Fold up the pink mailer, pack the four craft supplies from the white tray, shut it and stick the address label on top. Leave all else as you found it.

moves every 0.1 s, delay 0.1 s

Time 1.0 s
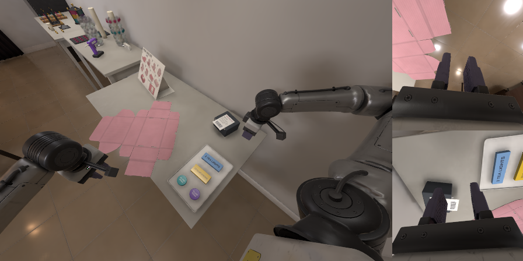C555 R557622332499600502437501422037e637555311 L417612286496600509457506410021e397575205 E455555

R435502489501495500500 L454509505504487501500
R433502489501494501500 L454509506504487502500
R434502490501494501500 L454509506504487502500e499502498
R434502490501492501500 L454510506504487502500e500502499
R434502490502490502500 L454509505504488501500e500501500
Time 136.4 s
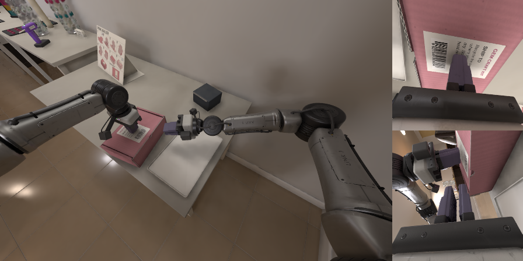C555 R471602324401516502516599500009e596580315 L437608328500600500408500539000e404551254 E478555

L525505489
L511510495e503500502
L501512499
L499511500
hold
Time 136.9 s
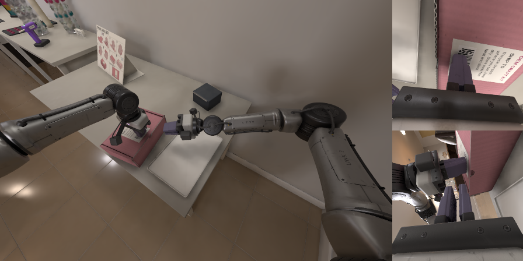C555 R471601324401516502516599500009e596579315 L446611324500600500408500539000e405549255 E478555

L500505500
hold
hold
R509482508500500500540 L499487499
R518464515500500500540 L498469496500500500540
R523455519500500500540 L495455484500500500540
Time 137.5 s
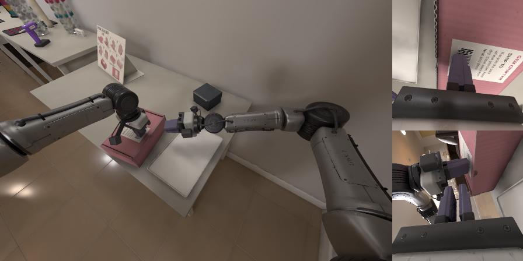C555 R473597326401516502516599500010e598578315 L445608324500600500408500539000e405549255 E478555

R519462516500500500540 L491457469500500500540e480471474
R511476509500500500536 L486465455500500500540
L484475447499500500540
L483479445499500500540
L484480447500500499538e471487456
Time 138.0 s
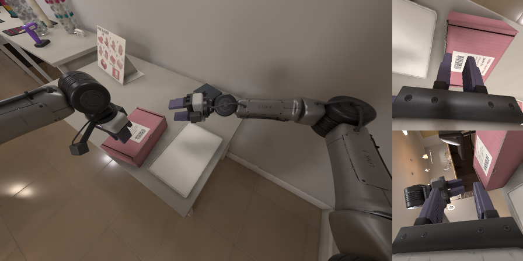C555 R479584331401516502516599500055e605571313 L440590304500600500408500539026e394538240 E478555

L486482453
L489486461499500500500
L493491476
hold
hold
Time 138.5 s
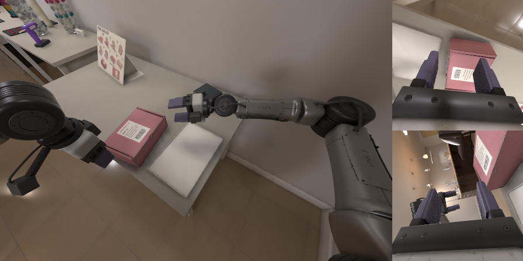C555 R479584331401516502516599500060e605571313 L434583286500600501408500539060e383533222 E478555

hold
hold
hold
hold
hold
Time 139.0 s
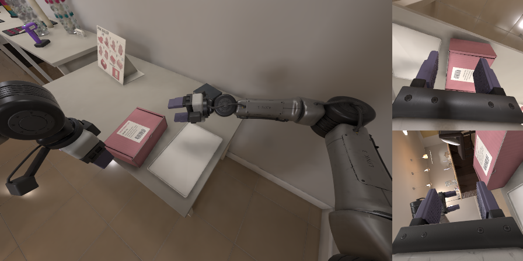C555 R479584331401516502516599500060e605571313 L434583286500600500408500539060e383533222 E478555

hold
hold
hold
hold
hold
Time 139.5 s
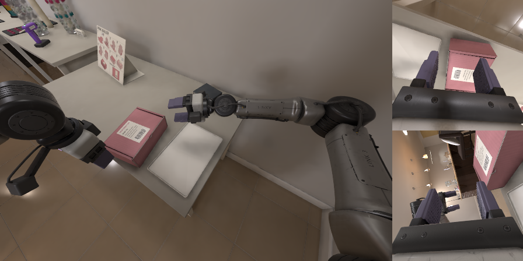C555 R479584331401516502516599500060e605571313 L434583286500600500408500539060e383533222 E478555

hold
hold
hold
hold
hold
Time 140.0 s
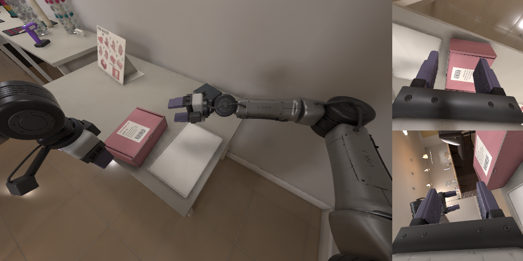C555 R479584331401516502516599500060e605571313 L434583286500600500408500539060e383533222 E478555

done
